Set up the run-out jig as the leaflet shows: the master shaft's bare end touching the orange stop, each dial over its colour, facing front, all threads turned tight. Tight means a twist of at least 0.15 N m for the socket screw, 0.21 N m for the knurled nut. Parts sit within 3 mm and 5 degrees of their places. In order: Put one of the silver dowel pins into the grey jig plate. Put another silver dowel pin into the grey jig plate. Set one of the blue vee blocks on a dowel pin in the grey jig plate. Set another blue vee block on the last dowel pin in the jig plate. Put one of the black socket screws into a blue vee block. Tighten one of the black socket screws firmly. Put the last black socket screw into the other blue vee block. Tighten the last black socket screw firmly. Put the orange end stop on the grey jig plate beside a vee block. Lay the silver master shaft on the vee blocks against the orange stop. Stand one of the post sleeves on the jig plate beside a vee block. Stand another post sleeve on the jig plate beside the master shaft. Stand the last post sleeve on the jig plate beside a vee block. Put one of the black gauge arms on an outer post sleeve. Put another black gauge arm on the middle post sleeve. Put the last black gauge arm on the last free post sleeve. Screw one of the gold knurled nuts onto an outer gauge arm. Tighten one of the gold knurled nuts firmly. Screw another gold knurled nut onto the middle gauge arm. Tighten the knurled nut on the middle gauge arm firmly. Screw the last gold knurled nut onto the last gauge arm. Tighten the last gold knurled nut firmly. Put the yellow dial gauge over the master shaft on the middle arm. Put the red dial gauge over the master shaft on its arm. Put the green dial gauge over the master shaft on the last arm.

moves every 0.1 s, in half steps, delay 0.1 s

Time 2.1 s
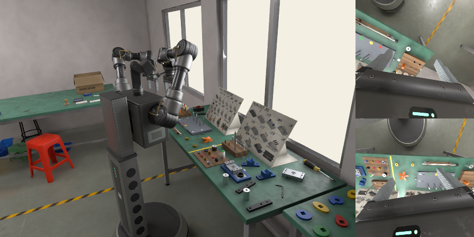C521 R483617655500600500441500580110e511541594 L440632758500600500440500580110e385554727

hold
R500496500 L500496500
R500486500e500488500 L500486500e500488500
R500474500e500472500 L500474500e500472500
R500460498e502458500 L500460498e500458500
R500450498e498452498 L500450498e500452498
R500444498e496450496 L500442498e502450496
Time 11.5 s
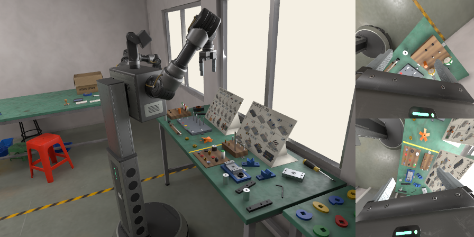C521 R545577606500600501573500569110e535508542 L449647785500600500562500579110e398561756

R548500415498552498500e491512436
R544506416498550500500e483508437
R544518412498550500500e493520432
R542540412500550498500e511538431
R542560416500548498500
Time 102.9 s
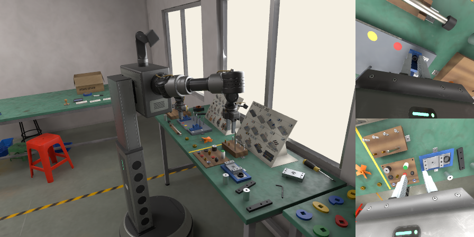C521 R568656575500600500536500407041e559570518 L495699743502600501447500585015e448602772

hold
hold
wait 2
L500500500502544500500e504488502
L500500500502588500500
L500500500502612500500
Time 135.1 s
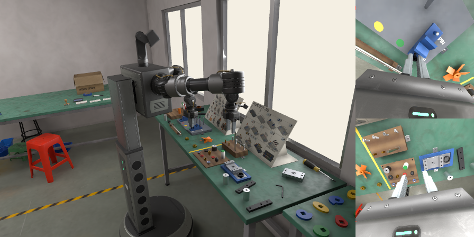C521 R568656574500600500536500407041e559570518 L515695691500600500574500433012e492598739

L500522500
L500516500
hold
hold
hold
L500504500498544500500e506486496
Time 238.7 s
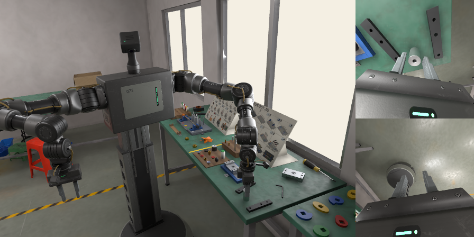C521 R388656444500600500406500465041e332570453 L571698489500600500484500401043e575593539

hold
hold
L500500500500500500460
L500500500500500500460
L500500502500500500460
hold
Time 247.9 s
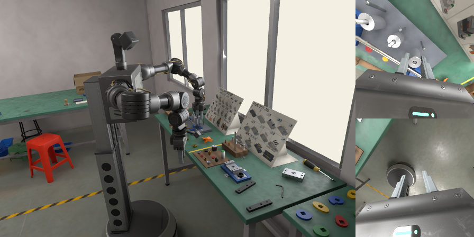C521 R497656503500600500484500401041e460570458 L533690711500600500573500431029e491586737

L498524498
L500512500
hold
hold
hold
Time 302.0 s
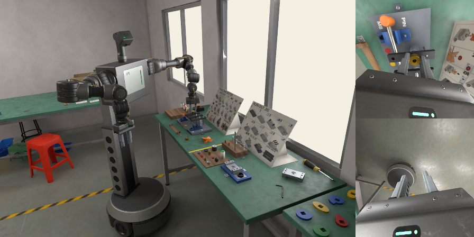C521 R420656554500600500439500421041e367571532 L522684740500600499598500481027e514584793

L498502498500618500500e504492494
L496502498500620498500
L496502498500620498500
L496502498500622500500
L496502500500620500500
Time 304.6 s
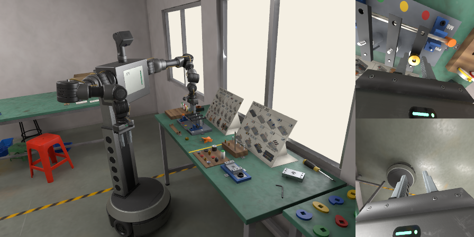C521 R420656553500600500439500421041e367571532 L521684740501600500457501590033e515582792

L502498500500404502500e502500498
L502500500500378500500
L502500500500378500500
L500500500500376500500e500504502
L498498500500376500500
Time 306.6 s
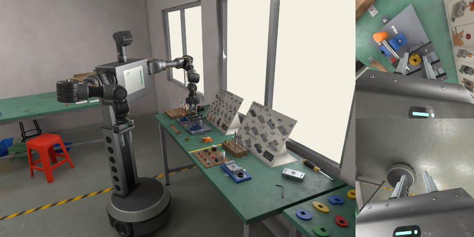C521 R420656553500600500439500421041e367571532 L522684740500600500598500480033e514586793

L500500500500378500500e500502502
L500500500500378502500
L500500500500378502500
L498500500500376500500e500498502
L500500500500384500467
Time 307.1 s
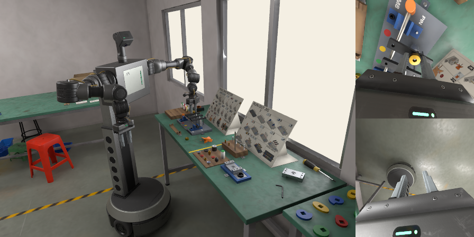C521 R420656553500600500439500421041e367571532 L522684740500600500565500576033e514587794

L500500500500424500500
L500500500500468500500
L500500500500494500500
hold
hold
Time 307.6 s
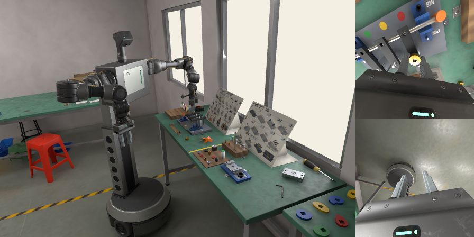C521 R420656554500600500439500421041e367571532 L522684740500600500525500597027e514587793

hold
hold
L500500500500546500500
L500500500500594500500
L500500500500618500500e502494498
L500500500500620500500
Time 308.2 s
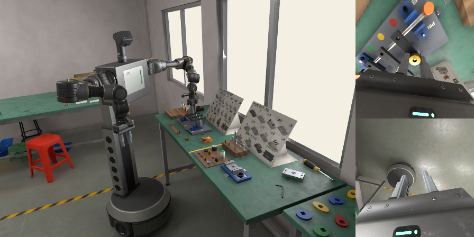C521 R420656554500600500439500421041e367571532 L522684740500600500569500572027e514587793

L500498500500620500500
L500498500500620500500
L500498500500620500500e500496502
L500498500500622500500
L500498500500620500500e502490500
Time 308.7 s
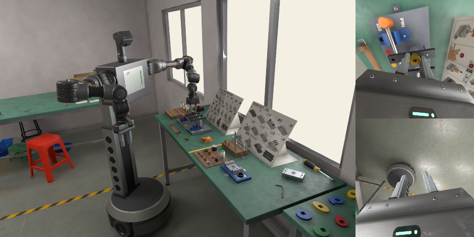C521 R420656554500600500439500421041e367571532 L522684740500600500597500477027e514586793

L500498500500622500500
L500498500500620500500
L500498500498620500500
L500498500500620500500e502492500
L500498500500620498500
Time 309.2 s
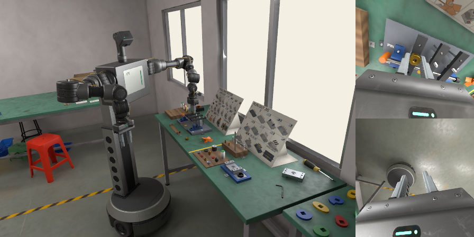C521 R420656554500600500439500421041e367571532 L522684740500600500528500404027e515585793

L500498500500618498500
L500498500500620500500e500496502
L500498500500620500500
L500498500500622500500e502492498
L500498500500620500500
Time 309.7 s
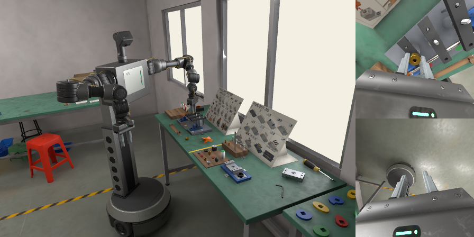C521 R420656554500600500439500421041e367571532 L522684740500600500431500428027e515584792

L500498500500620500500
L500498500498620500500e500492502
L500498500498618500500
L500498500500620500500
L500498500500622498500
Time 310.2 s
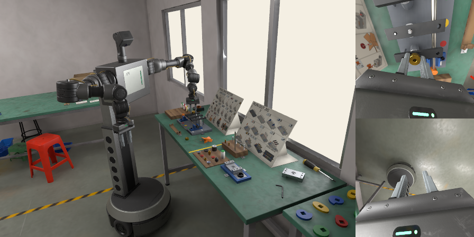C521 R420656554500600500439500421041e367571532 L522684740500600500403500523027e515583792

L500498500500620498500e502494498
L500498500500610500510
L500498500500572500506
L500498500500532500500
hold
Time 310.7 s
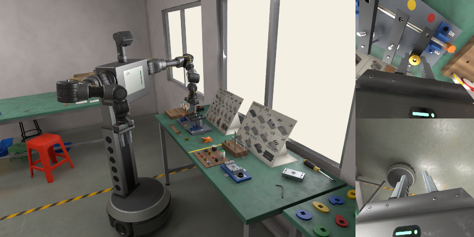C521 R420656553500600500439500421041e367571532 L522684740500600500444500583033e515582792

hold
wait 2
L498500500500452500500
L498502500500406500500
Re500500500 L500502500500384500500e500502500
L500500500500382500500
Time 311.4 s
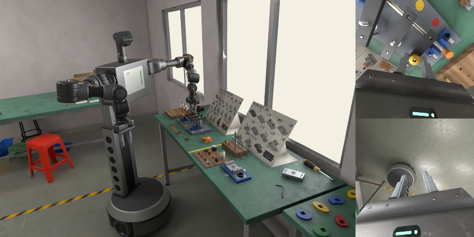C521 R420656553500600500439500421041e367571532 L521684740500600500416500554033e515583792

L500498500500378500500
L500500500500380500500
L500500502500380500500e500500502
L500500500500382500500
L500500500500380500500
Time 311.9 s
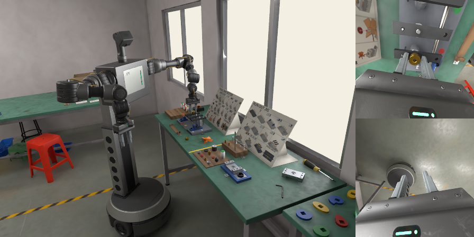C521 R420656554500600500439500421041e367571532 L522684740500600500411500454033e515584792

L498500500500380500500
L500500500500378500500e500502502
L500500500500382500500
L500500500500382500500
L500500500500378500500
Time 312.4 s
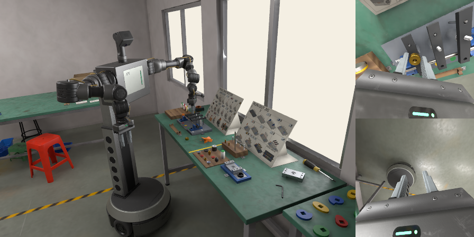C521 R420656554500600500439500421041e367571532 L522684740501600500494500400033e515585793

L500500500500378502500e500502502
L500498500500380500500
L500498500500382500500
L500500500500380500500e500500502
L500502500500380500500
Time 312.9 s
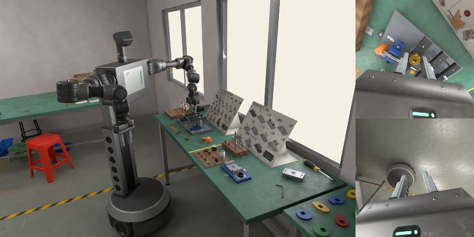C521 R420656554500600500439500421041e367571532 L522684740500600500584500445033e514586793

L500500500500382500500
L498500500498382500500
L498500500498382502500e498500502
L500500500500380502500
L502498500500380500500
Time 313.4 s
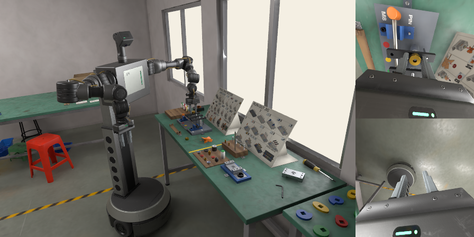C521 R420656554500600500439500421041e367571532 L522684740500600499590500544033e514587793

L500500500500378500500
L500500500500388500467e500502500
L500500500500428502500
L500500500500470500500
hold
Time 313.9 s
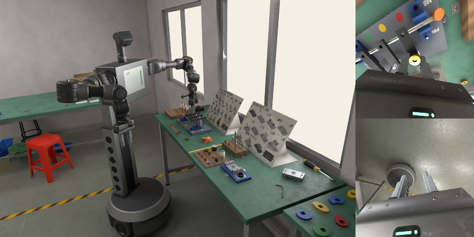C521 R420656554500600500439500421041e367571532 L522684740500600500526500597027e514587794

hold
hold
hold
L500500500500546500500
L500500500500592500500
L500500500500618500500e502494498
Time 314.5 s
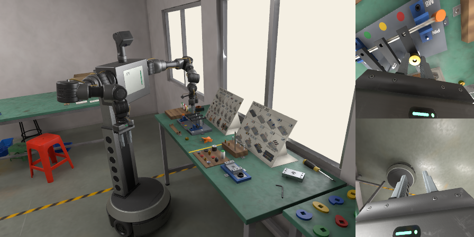C521 R420656554500600500439500421041e367571532 L522684740500600500544500590027e514588794

L500500500500620500500
L500500500500620500500
L500500500500618500500
L500498500500620500500e502492498
L500498500500622500500
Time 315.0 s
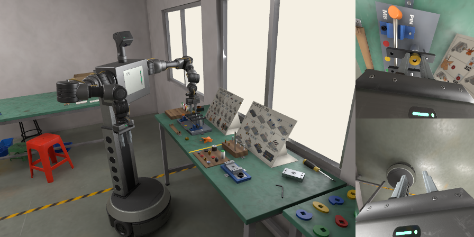C521 R420656554500600500439500421041e367571532 L522684740500600500600500508027e514587793

L500498500500622500500
L500498500500620498500
L500498500500620498500e502492496
L500498500500622500500
L500498500500622500500
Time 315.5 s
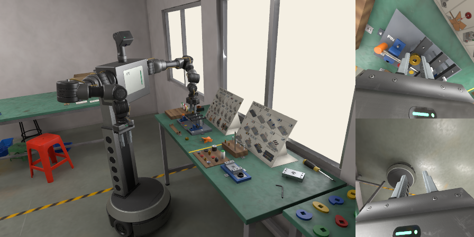C521 R420656554500600500439500421041e367571532 L522684740500600500557500418027e515585793

L500498500500620500500
L500498500500620500500e502492500
L500498500500620498500
L500498500500620500500
L500498500500620500500
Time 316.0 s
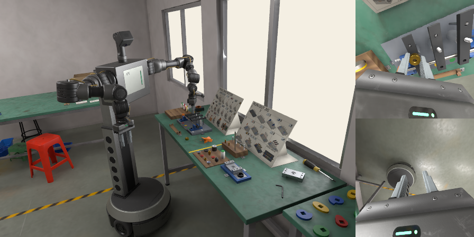C521 R420656554500600500439500421041e367571532 L522684740500600500457500410027e515585792

L500498500500620500500e502492500
L500498500498620500500
L500498500498620500500
L500498500500620500500
L500498500500622500500e502494498
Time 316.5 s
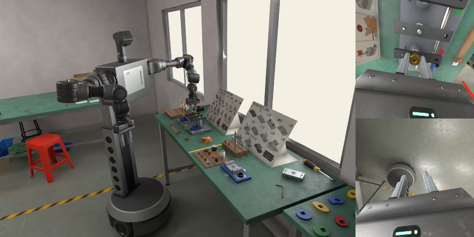C521 R420656553500600500439500421041e367571532 L522684740500600500400500491027e515584792

L500498500500622500500
L500498500500620500500
L500498500500610500510e500494500
L500498500500572500506
L500498500500532500500
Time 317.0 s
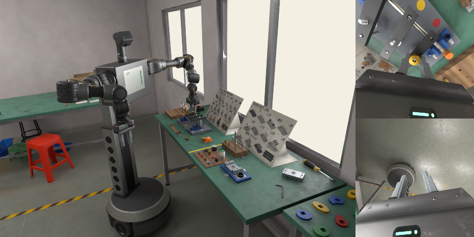C521 R420656554500600500439500421041e367571532 L522684740500600500439500579027e515583791

hold
hold
hold
hold
L500500500500454500500
Re500502500 L500502500500406500500e498500502
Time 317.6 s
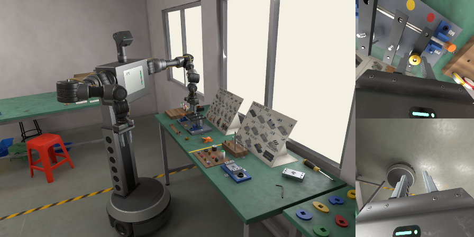C521 R420656554500600500439500421041e367571532 L522684740500600500437500577033e515583792

L500502500500382500500
L500500500500382500500
L498500500500378500500
L500500502500380500500e500500502
L500500502500380500500
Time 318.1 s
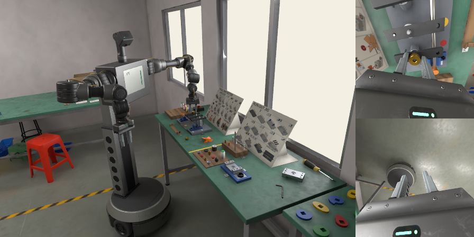C521 R420656554500600500439500421041e367571532 L522684740500600500401500484033e515584792

L500498500500380500500
L498500500500380500500
L500500500500380500500e500502502
L500500500500378500500
L500500500500378500500
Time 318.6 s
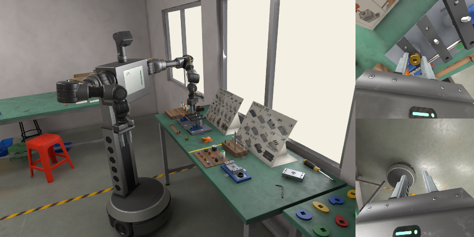C521 R420656554500600500439500421041e367571532 L522684740500600500465500406033e515585793

L500500500500382500500
L500500500500382500500e500500502
L500500500500380500500
L500498498500380500500
L500500500500378502500
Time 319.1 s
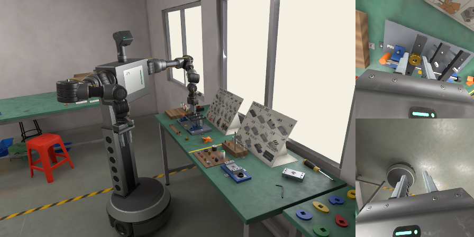C521 R420656554500600500439500421041e367571532 L522684740501600500562500422033e514586793

L500500500500380502500e500498504
L500500500500382500500
L500498500500380500500
L498500500500380500500
L500500500500380500500e500500502
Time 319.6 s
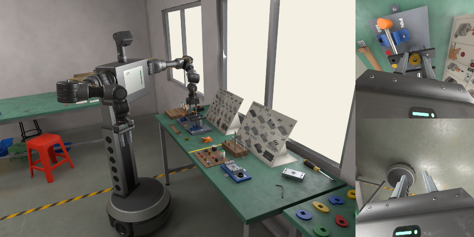C521 R420656553500600500439500421041e367571532 L522684740500600500599500515033e514587793

L500500500500380500500
L500500500500380500500
L500500500500378502500
L500500500500390500467e500500502
L500500500500428500500
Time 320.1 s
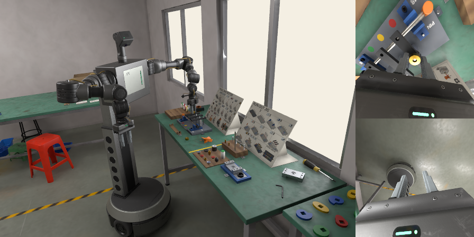C521 R420656554500600500439500421041e367571532 L522684740500600500538500592033e514588794

L500500500500468500500
hold
hold
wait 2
L500500500500548500500
L500500500500594500500
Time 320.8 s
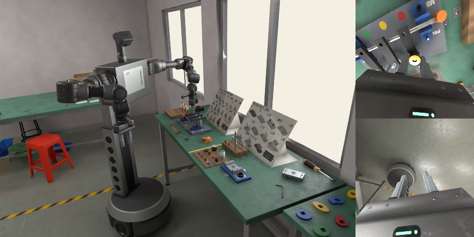C521 R420656553500600500439500421041e367571532 L522684740500600500527500596027e514588793

L500500500500618500500
L500500500500620500500e502490500
L500500500500620500500
L500500500500620500500
L500500500500622500500
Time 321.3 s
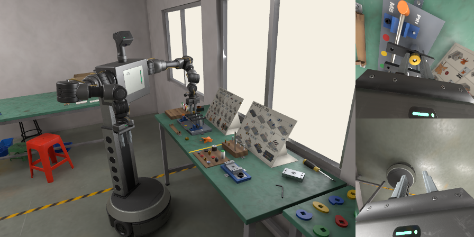C521 R420656553500600500439500421041e367571532 L522684740500600500596500528027e514587793

L500500500500620500500
L500500500500620500500e502492500
L500500500500618500500
L500500500500620500500
L500500500500620500500
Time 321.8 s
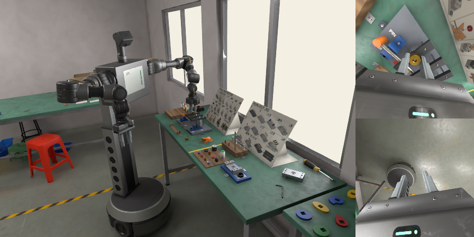C521 R420656553500600500439500421041e367571532 L522684740500600500573500432027e514586793

L500500500500622500500e502492500
L500500500500620500500
L500498500500620500500
L500498500500620500500
L500498500500620500500e502492500
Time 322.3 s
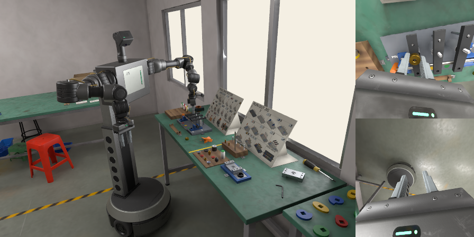C521 R420656554500600500439500421041e367571532 L522684740500600500477500403027e515585792

L500498500500620500500
L500498500500620500500
L500498500498620500500e498494500
L500498500498620500500
L500498500500620500500
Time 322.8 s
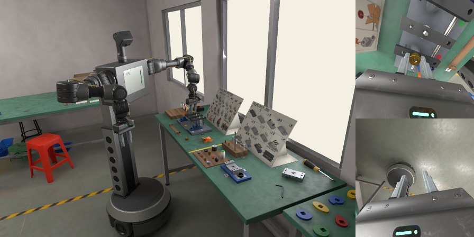C521 R420656554500600500439500421041e367571532 L522684740500600500404500471027e515584792

L500498500500620500500
L500498500500622500500e504492496
L500498500500622498500
L500498500500612498510
L500498500500574500506
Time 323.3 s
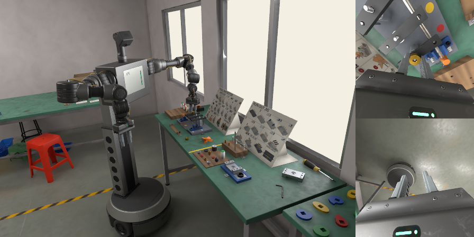C521 R420656553500600500439500421041e367571532 L522684740500600500427500568027e515583792

L500498500500532500500
hold
hold
hold
hold
hold
